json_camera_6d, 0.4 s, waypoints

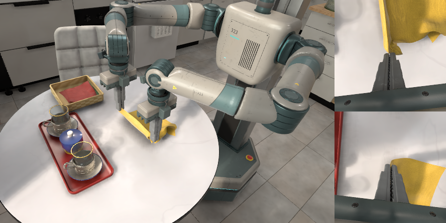R -190 -20 920, -10 76 65, 72 -39 57, 2. L -45 90 813, -10 76 65, 72 -39 57, 1. Camera 1409, 11 -76 -64
{"right": {"position": [-0.190, -0.020, 0.920], "rotation": [-0.684, -0.526, 0.506, 0.722, -0.389, 0.571], "gripper": 0.002}, "left": {"position": [-0.045, 0.090, 0.813], "rotation": [-0.687, -0.522, 0.505, 0.719, -0.394, 0.572], "gripper": 0.001}}

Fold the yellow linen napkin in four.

{"right": {"position": [-0.223, 0.020, 0.918], "rotation": [-0.677, -0.529, 0.512, 0.728, -0.379, 0.571], "gripper": 0.006}, "left": {"position": [-0.077, 0.131, 0.811], "rotation": [-0.683, -0.523, 0.510, 0.723, -0.384, 0.575], "gripper": 0.000}}
